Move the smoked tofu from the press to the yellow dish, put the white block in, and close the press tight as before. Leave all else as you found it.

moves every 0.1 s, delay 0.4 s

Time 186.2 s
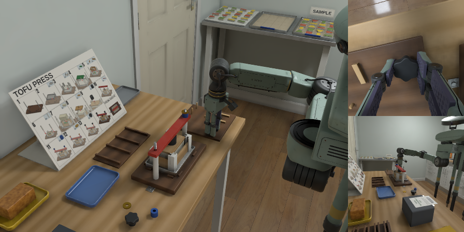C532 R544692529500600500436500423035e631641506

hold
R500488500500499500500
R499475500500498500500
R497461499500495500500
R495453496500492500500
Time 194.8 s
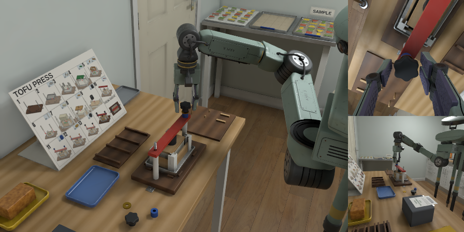C532 R514654509500600500401500487047e601619509

R500499500500473500500
R500500500500487500500
hold
R500500500500499500500
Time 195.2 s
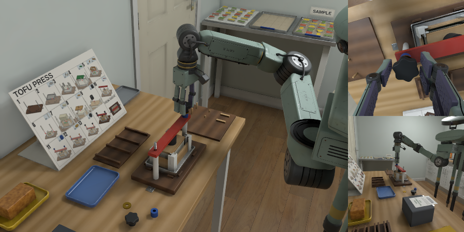C532 R514655509500600500440500420047e601621510

R500499499500500500480
R500500500
R500500500
hold
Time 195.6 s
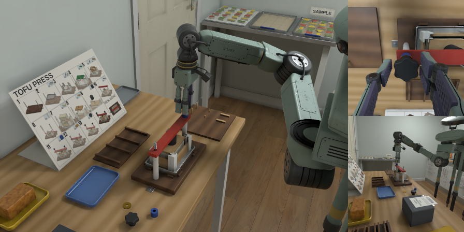C532 R514655509500600500454500411047e601620510

hold
hold
hold
hold
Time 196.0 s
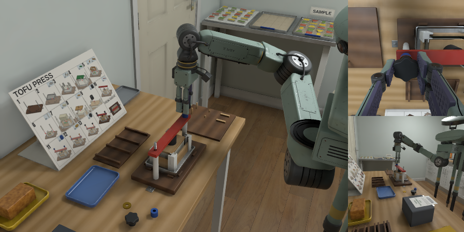C532 R514655509500600500454500411036e601620510

R500500500500515500500
R500500500500532500500
R500500500500546500500
R500500500500552500500e505480491
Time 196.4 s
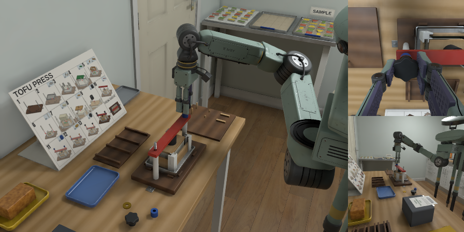C532 R514655509500600500454500411035e601620510

R500500500500556500500
R500500500500558500500e502490496
R500500500500558500500
R500500500500558500500e500501501
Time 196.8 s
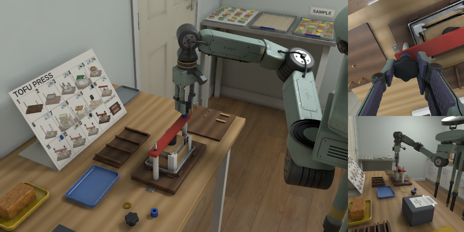C532 R514655509500600500418500442035e602617508

R500500500500557500500
R500500500500558500500e500503501
R501500500500557500500e501499499
R500500500500557500500e500503501
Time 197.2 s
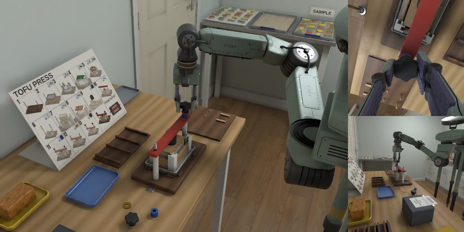C532 R514655509500600500402500519035e603611506

R501500500500558500500e500500500
R500500500500557500500e500504502
R501500500500557500500e500499500
R501500500500557500500e500500500
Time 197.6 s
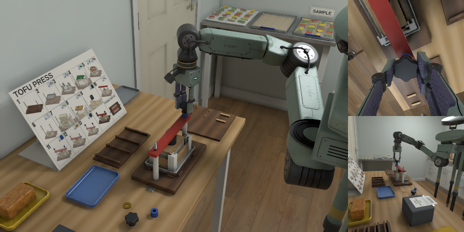C532 R514655509500600500447500585035e603611506

R501500500500558500500e500497498
R500500500500558500500e500500500
R500500500500557500500e500498499
R500500500500556500500e500500500
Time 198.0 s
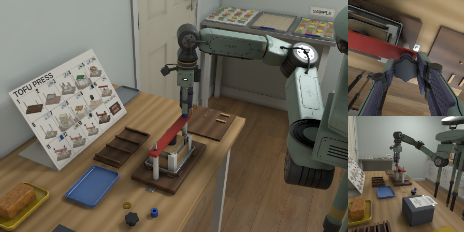C532 R514655509500600500525500597035e603612506

R500500500500558500500e500503501
R500500500500558500500e500501501
R500500499500558500500e500501501
R500500499500558500500e500498499
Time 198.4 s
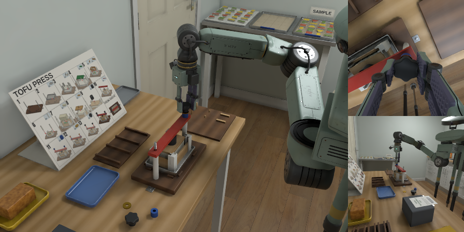C532 R514655509500600500588500548035e603611506

R500500500500558500500e500500500
R500500500500555500500e500499499
R500500500500542500500
R500500500500528500512
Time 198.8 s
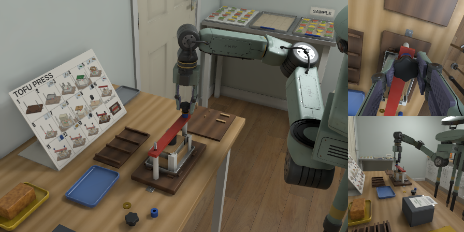C532 R514655509500600500595500469035e603611506

R500500500500514500500
hold
hold
hold
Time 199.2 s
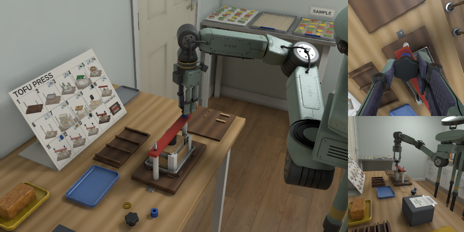C532 R514655509500600500554500416035e603610505

hold
R500500500500484500500
R500500500500468500500
R500501500500454500500e496520510
R500500500500447500500
